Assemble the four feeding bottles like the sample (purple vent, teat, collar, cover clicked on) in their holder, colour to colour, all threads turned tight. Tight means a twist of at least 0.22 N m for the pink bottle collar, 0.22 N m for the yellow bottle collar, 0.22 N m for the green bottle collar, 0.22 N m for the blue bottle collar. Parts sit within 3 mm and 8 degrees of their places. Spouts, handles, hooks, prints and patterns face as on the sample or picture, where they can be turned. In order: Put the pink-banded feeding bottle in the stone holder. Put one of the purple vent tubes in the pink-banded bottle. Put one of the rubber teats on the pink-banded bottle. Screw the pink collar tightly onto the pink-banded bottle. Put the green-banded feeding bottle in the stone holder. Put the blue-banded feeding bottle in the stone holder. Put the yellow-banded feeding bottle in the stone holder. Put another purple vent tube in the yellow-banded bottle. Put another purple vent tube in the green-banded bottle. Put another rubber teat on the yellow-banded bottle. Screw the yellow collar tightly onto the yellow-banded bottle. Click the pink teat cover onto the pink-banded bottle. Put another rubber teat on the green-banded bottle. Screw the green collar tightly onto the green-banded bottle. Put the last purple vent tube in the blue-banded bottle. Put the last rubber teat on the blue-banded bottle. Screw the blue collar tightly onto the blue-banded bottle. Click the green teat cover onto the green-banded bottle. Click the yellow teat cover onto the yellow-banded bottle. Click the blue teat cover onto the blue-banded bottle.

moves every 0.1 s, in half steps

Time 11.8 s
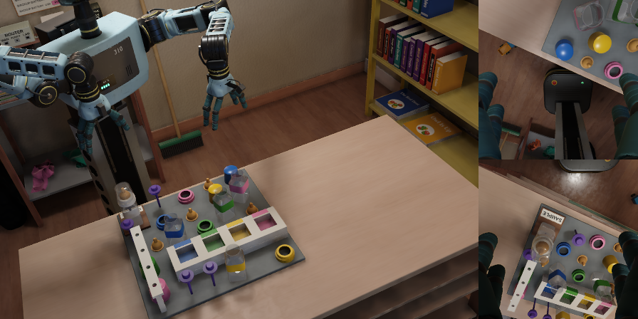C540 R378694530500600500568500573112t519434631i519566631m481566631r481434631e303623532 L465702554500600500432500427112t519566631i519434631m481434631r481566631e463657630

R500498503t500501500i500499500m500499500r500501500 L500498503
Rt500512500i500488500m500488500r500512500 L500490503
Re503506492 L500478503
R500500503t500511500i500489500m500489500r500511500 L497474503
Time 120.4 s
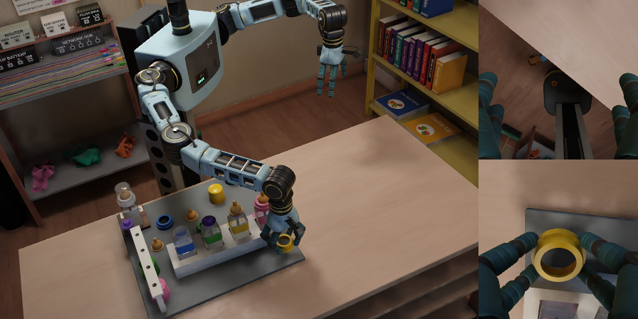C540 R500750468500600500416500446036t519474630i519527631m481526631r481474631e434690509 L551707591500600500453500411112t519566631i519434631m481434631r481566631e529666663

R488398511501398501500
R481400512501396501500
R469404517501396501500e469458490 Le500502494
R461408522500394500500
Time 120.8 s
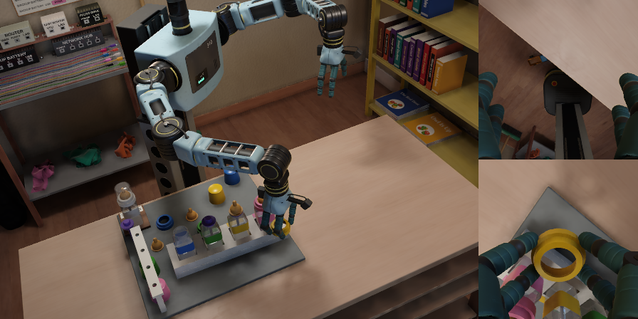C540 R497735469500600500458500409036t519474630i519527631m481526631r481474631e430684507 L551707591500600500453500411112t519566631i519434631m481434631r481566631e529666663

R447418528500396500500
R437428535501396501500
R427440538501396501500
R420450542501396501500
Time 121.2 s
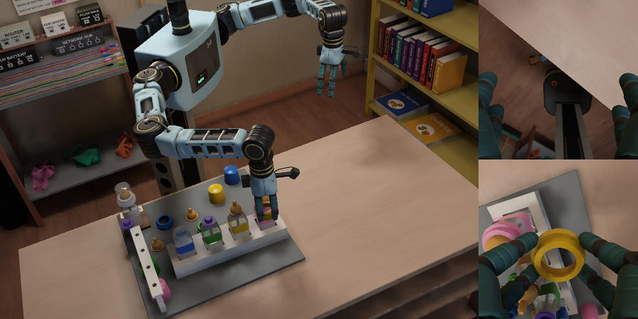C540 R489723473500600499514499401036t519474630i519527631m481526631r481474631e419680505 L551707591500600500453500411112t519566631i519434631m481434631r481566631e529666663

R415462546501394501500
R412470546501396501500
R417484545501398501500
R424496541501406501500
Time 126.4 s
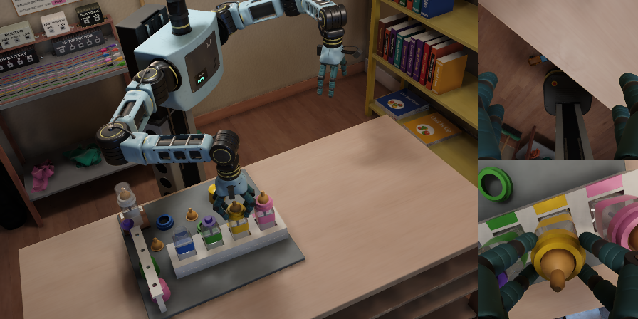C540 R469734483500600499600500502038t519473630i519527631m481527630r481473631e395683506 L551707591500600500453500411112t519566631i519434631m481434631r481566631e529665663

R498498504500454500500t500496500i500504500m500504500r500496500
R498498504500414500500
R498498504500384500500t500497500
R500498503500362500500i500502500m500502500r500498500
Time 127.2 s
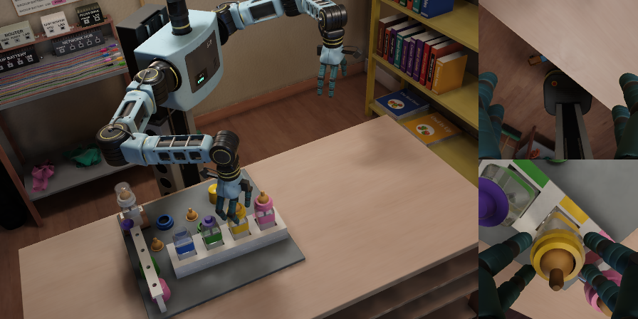C540 R469734483501600501538499593048t519468631i519532631m481533631r481468630e395684506 L551707591500600500454500411112t519566631i519434631m481434631r481566631e529665663

R499498501500348500500
R500498503500348500500
R498498504500348500500e504494499 Le499502499
R498498504500348500500
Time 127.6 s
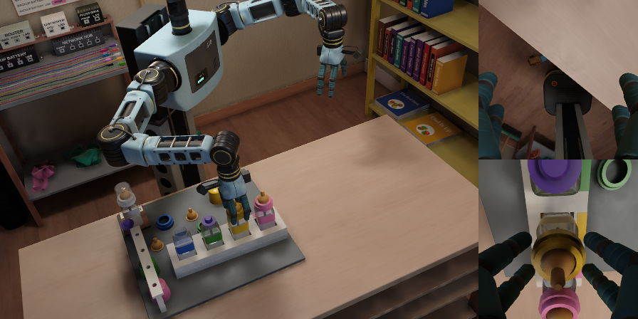C540 R469734483500600501457499590048t519468631i519532631m481533631r481467631e396684505 L551707591500600500453500411112t519566631i519434631m481434631r481566631e529665663

R498498504499348499500
R500498503499348499500
R500498503500348500500
R499498501500348500500
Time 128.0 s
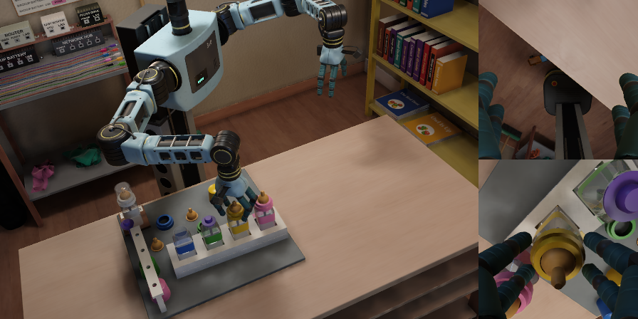C540 R469734483499600501405499530048t519468631i519532631m481533631r481467631e396683505 L551707591500600500453500411112t519566631i519434631m481434631r481566631e529665663

R500498503500348500500
R500498503500350500500
R498498504500350500500
R498498504500348500500
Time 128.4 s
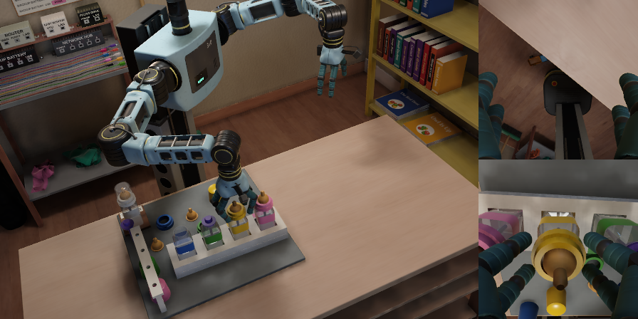C540 R469733483499600500413499451048t519468631i519532631m481533631r481467631e396684505 L551707591500600500453500411112t519566631i519434631m481434631r481566631e529665663

R497498503500348500500
R499498501500348500500
R499498501500348500500e501496499
R500498503500348500500
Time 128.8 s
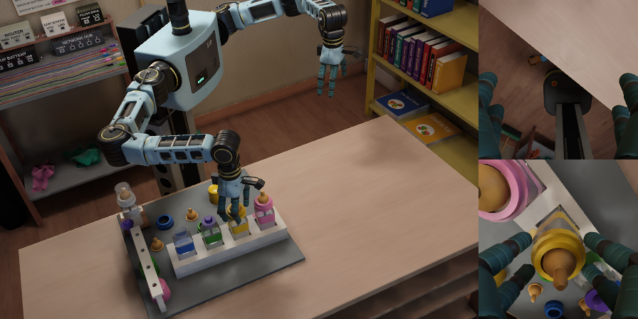C540 R469733483499600499477499403048t519468631i519532631m481533631r481467631e396684505 L551707591500600500453500411112t519566631i519434631m481434631r481566631e529665663

R500498503500348500500
R500498503500348500500
R499498501500352500500
R497498503500370500500
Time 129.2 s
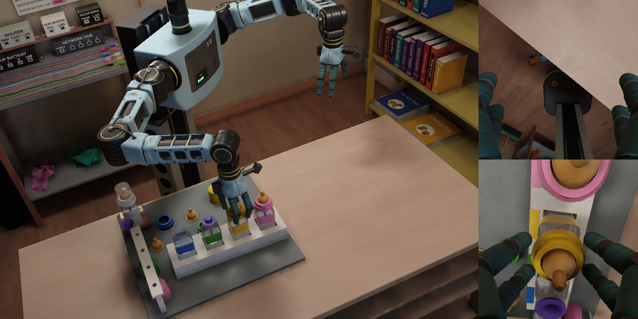C540 R469733483500600499556499417048t519468631i519532631m481533631r481467631e395684505 L551707591500600500453500411112t519566631i519434631m481434631r481566631e529665663

R498498504500394500500t500505500i500495501m500495500r500505500
R500498503500430500500
R500498503t500505500m500495500r500505500
R500498503500484500500t500505500i500495500m500494500r500506500
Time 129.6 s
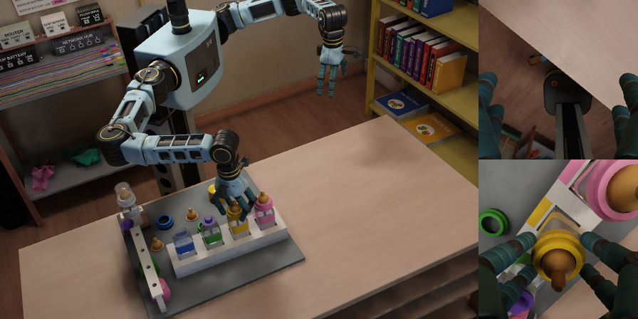C540 R469733483500600499587499451041t519472631i519529632m481529631r481471631e395684506 L551707591500600500453500411112t519566631i519434631m481434631r481566631e529665663

Rt500501500i500499500r500506500
Rt500503499i500494499m500495499r500505499
Rt500508498i500487497m500488497r500512497
Rt500510497i500483495m500485495r500515495
Rm500485496r500514496
R497498503500508500500i500485496
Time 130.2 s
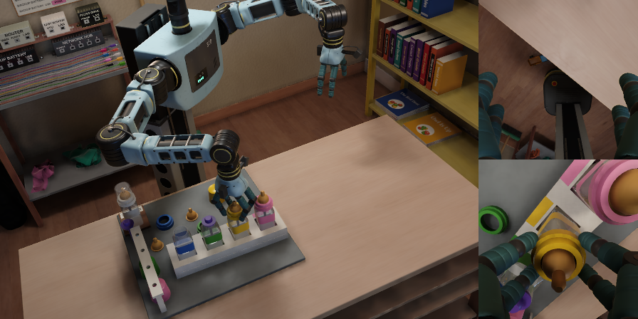C540 R469733483500600499588499453036t519474631i519527631m481527631r481473631e395684506 L551707591500600500453500411112t519566631i519434631m481434631r481566631e529665663

R497500503500548500500
R500500503500594500500r500514496
R500500503500630500500t499510498i500484496m500484496r500515496
R500500503500648500500t499511497i500482495m500482495r500517495e507496499 Le497502497
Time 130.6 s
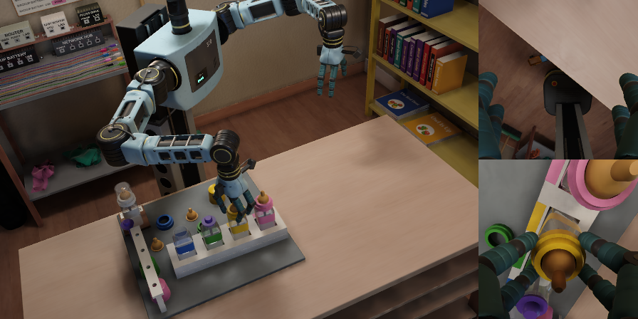C540 R469734483500600499564499423036t519474631i519527631m481527631r481473631e395684505 L551707591500600500454500411112t519566631i519434631m481434631r481566631e529665663

R499500501500654500500t499512497i500480494m500480494r500519494
R497500503500658500500r500520494
R497500503500660500500
R498500504500660500500
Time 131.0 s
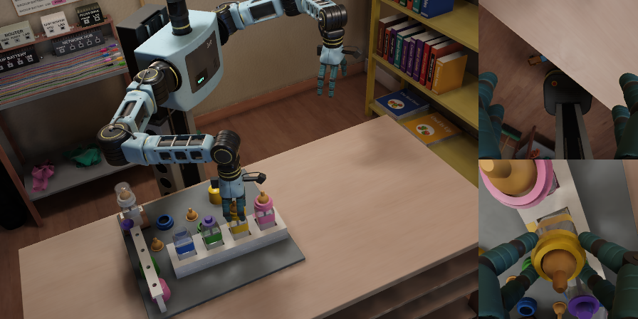C540 R469734483499600500485500401036t519474631i519526631m481527631r481474631e396684505 L551707591500600500453500411112t519566631i519434631m481434631r481566631e528665663

R500500503500660500500
R500500503500658500500
R498500504500658500500
R498500504500658500500
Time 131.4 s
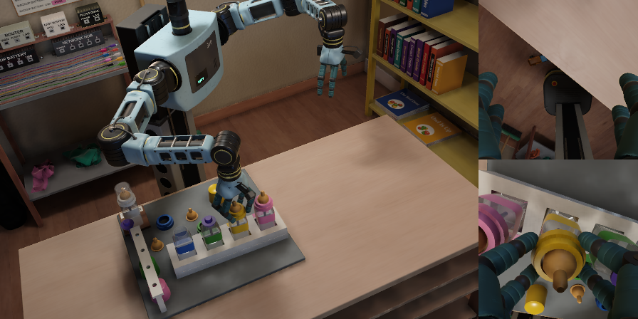C540 R469734483499600500415500447036t519474631i519526631m481527631r481474631e396684505 L551707591500600500453500411112t519566631i519434631m481434631r481566631e528665663

R497500503500660500500
R497500503500660500500e503496497
R500500503500660500500 Le502508496
R500500503501658501500
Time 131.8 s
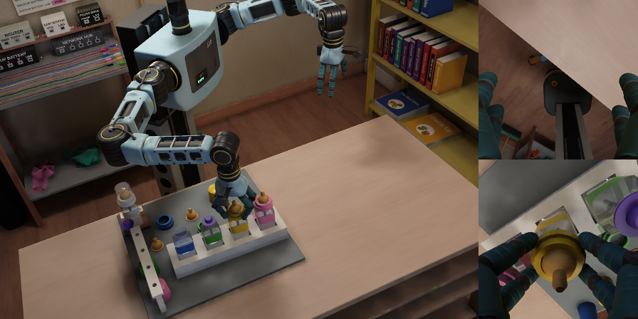C540 R469734483500600501405500530036t519474631i519526631m481527631r481474631e395684505 L551707591500600500453500411112t519566631i519434631m481434631r481566631e529665663

R500500503501658501500
R498500504501658501500e503496500 Le500504494
R498500504500660500500
R498500504499660501500
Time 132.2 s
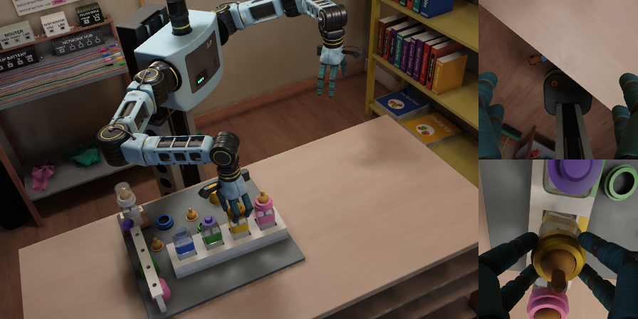C540 R469734483501600501460499592036t519474631i519526631m481527631r481474631e395684505 L551707591500600500454500411112t519566631i519434631m481434631r481566631e529666663

R498500504500660500500
R499500501500658500500
R499500501500658500500
R500500503500658500500
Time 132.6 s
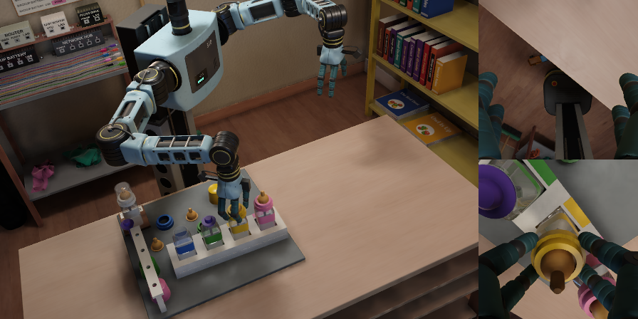C540 R469734483501600500544500590036t519474631i519526631m481527631r481474631e395684506 L551707591500600500454500411112t519566631i519434631m481434631r481566631e529666663

R500500503500660500500
R498500504500656500500
R498500504500634500500
R500500503500604500500t500509498i500485496m500485496r500515496
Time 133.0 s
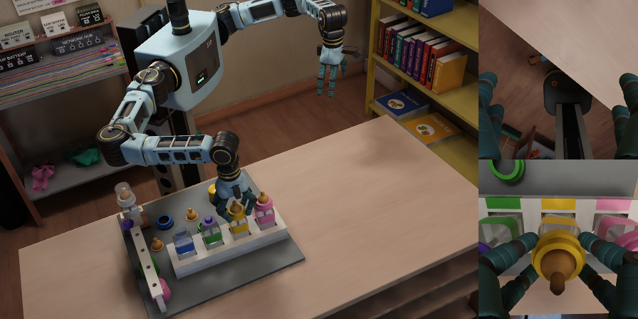C540 R469734483501600499596500528036t519474631i519526631m481527631r481474631e395684506 L551707591500600500454500411112t519566631i519434631m481434631r481566631e529666663

R499498501500566500500t500503499i500495499m500495499r500505499
R499498501500530500500t500499500i500501500m500501500r500499500
R497498503500488500500t500497500i500503500m500503500r500497500
R498498504500450500500t500495500i500505500m500505500r500495500e501492499 Le500504497
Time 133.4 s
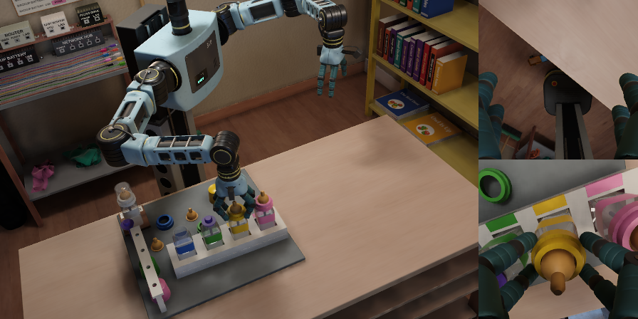C540 R469734483500600499600500503040t519472631i519528631m481529631r481472631e395684506 L551707591500600500453500411112t519566631i519434631m481434631r481566631e529666663

R500498503500408500500t500494500i500505500m500505500r500494500
R500498503500376500500
R500498503500354500500t500498500i500502500m500502500r500498500
R500498503500344500500
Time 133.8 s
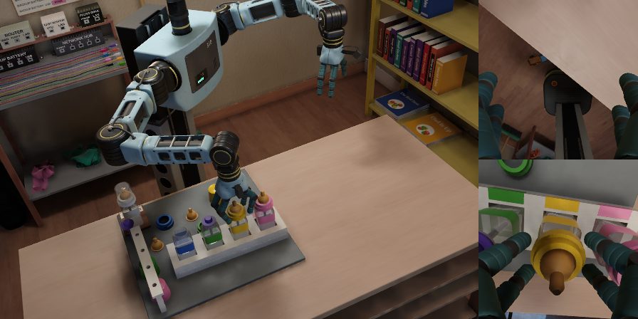C540 R469734483501600500582500557050t519467631i519533631m481533631r481467631e395683506 L551707591500600500453500411112t519566631i519434631m481434631r481566631e529666663

R499496501500340500500
R499498501500340500500
R497498503500340500500
R498498504500338500500
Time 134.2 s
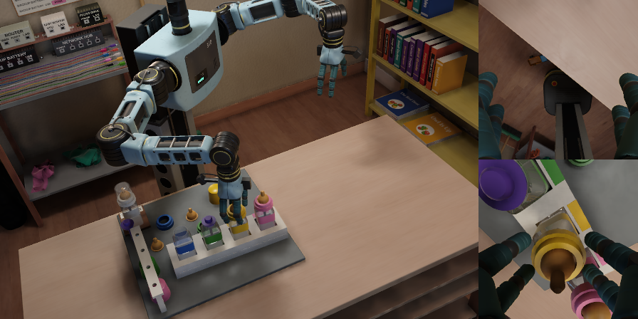C540 R469734483500600501510499600050t519467631i519533631m481533631r481467631e395684506 L551707591500600500453500411112t519566631i519434631m481434631r481566631e529666663

R500498503500338500500
R500498503500338500500
R500498503500338500500
R500498503500338500500e504494499 Le500504497
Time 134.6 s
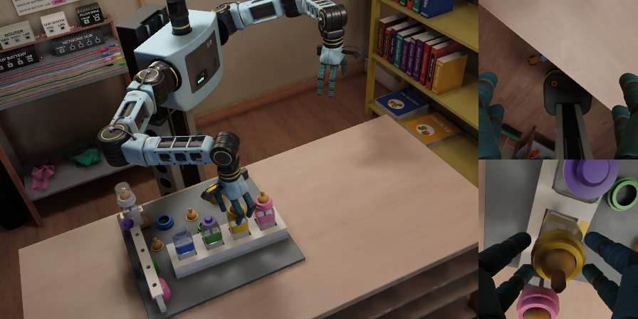C540 R469734483500600501430499571050t519467631i519533631m481533631r481467631e396684505 L551707591500600500453500411112t519566631i519434631m481434631r481566631e529666663

R498498504500338500500
R500498503500342500500
R500498503500364497500
R500498503500390500500t500505500i500495500m500495500r500505500
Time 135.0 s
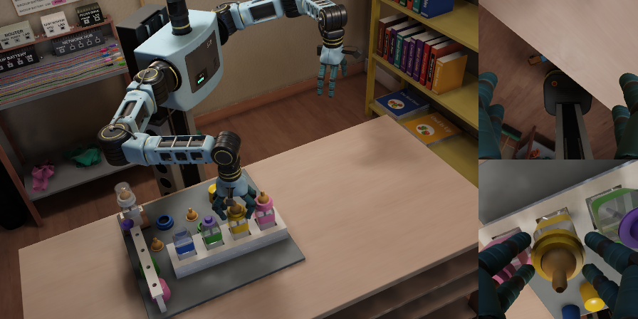C540 R469734483499600501400499494050t519467631i519533631m481533631r481467631e396684505 L551707591500600500454500411112t519566631i519434631m481434631r481566631e529666663

R498498504500428500500
R498498504500464500500i500495500m500495500r500505500
R498500504500510500500t500505500i500495500m500495500r500505500
R499500501500550500500i500495500m500495500r500505500
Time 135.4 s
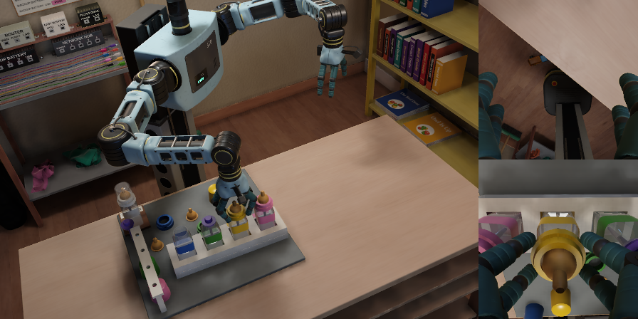C540 R469734483499600500406499467041t519472631i519529631m481529631r481471631e396684505 L551707591500600500453500411112t519566631i519434631m481434631r481566631e529666663

R499500501500590500500t499500500i500499500m500499500r500501500
R499500501500616500500t500504499i500491498m500492498r500508498
R500500503499634499500t500510498i500484496m500484496r500516496
R498500504500642500500t500514497i500479494m500479494r500521494
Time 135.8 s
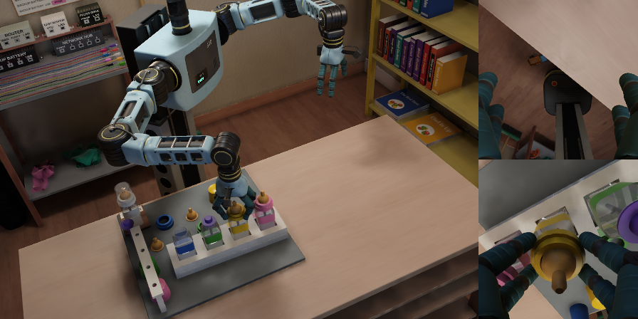C540 R469734483499600501402499521038t519472631i519527631m481527631r481473631e396684505 L551707591500600500454500411112t519566631i519434631m481434631r481566631e529666663

R498500504500646500500r500520494
R498500504500646500500
R499500501500646500500i500481494
R499500501500646500500e503494500 Le499502499
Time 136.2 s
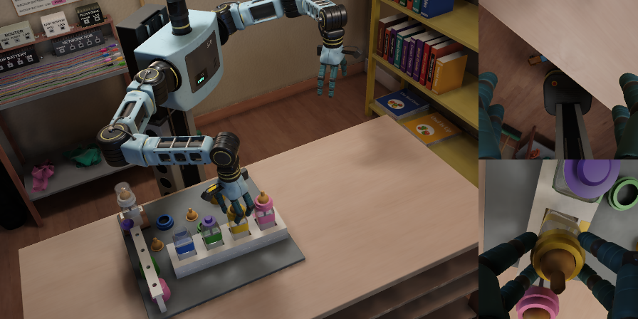C540 R469734483501600501446500584037t519473631i519526631m481526631r481473631e395684506 L551707591500600500453500411112t519566631i519434631m481434631r481566631e529666663

R499500501500646500500
R497500503500646500500
R497500503501646501500
R500500503501646501500
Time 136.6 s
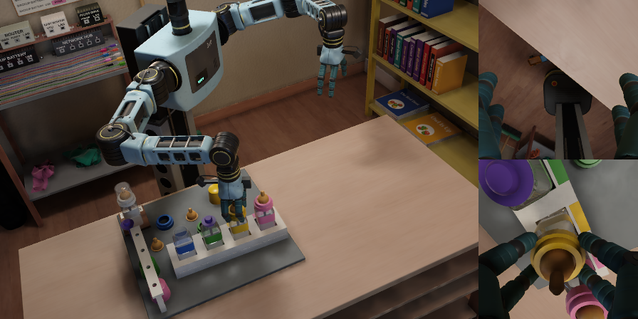C540 R469735483501600500521499598037t519473631i519526631m481526631r481473631e395684506 L551707591500600500454500411112t519566631i519434631m481434631r481566631e529666663

R500500503500646500500
R500500503500642500500
R497500503500620500500
R497500503500592500500t500510497i500484495m500485495r500516495
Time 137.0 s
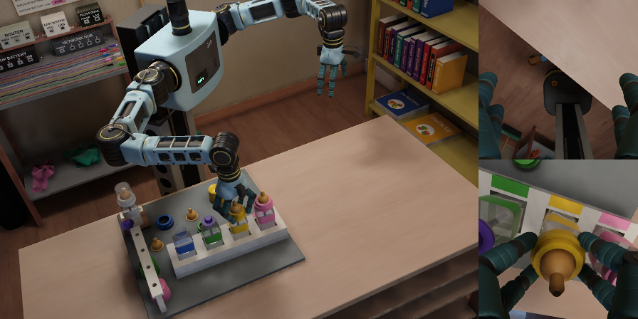C540 R469735483501600500583499556036t519473631i519526631m481526631r481474631e395684506 L551707591500600500453500411112t519566631i519434631m481434631r481566631e529666663

R497500503500558500500t500509498i500486496m500487496r500514496
Rt500510497i500484495m500484495r500516495
Rt500511497i500482495m500481495r500518495
R500498503500500500500t500512497i500481494m500480494
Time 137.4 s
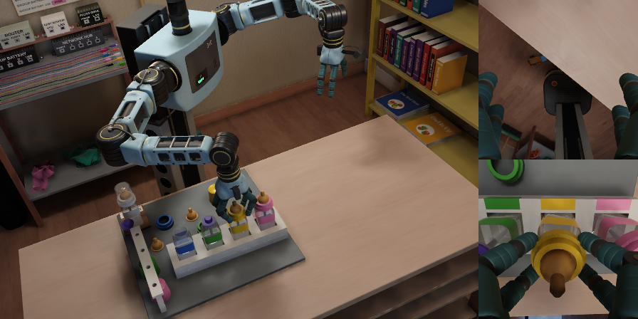C540 R469735483501600500593499535036t519474630i519526631m481527631r481474631e395684506 L551707591500600500454500411112t519566631i519434631m481434631r481566631e529666663

hold
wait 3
R497496503t499510497i500484495m500484495r500516495
Rt500504499i500493498m500493498r500507498
R497494503t500499500i500501500m500501500r500499500
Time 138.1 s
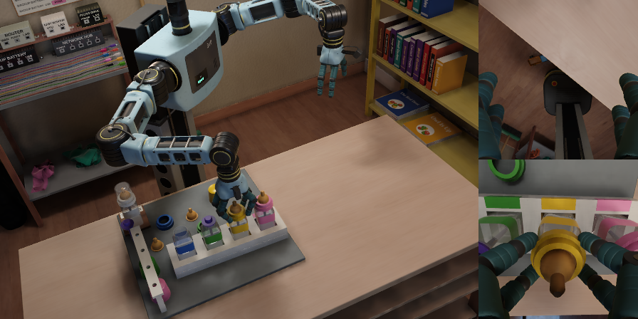C540 R469735483501600500593499537036t519474630i519526631m481527631r481474631e395684506 L551707591500600500453500411112t519566631i519434631m481434631r481566631e529666663

R497492503t500497500i500503500m500503500r500497500
Rt500495500i500504500m500504500r500495500
Rt500494500i500507500m500505500r500493500
R500496503i500507500m500505500r500493500
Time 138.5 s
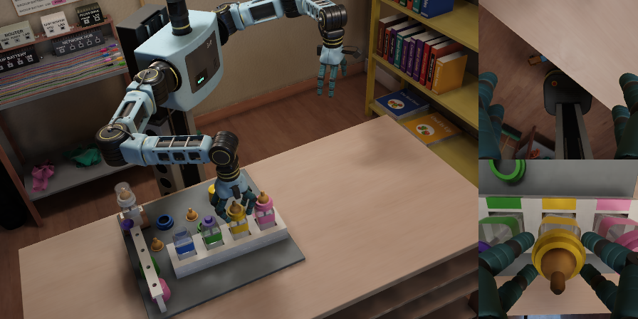C540 R468734483501600500593499536045t519469630i519531631m481531631r481470631e394684506 L551707591500600500453500411112t519566631i519434631m481434631r481566631e529666663

Ri500504500m500503500r500496500
Ri500501500
hold
R498494504500496500500
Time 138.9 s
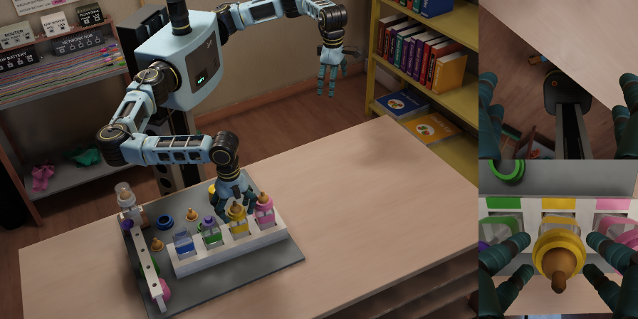C540 R469734483501600500593499536052t519467630i519534631m481534631r481466631e395684506 L551707591500600500453500411112t519566631i519434631m481434631r481566631e529666663

R496470501500484497500
R492442497502466496500t499493500i500506500m500506500r500494500
R479420489503442492500t499485500i500514500m500514500r500486500
R466416480508422491500
